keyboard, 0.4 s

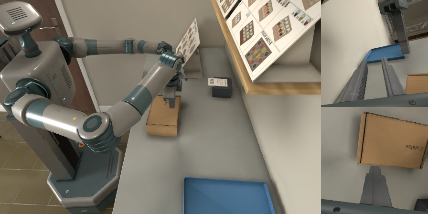R 21 643 686, 3 98 20, 14 -20 97, 0. L 76 595 819, 32 17 -93, -93 23 -27, 30. Base. Camera 845, -3 69 72, 100 5 0

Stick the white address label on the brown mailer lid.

L> d14 r21 w2 k18 q5 j14
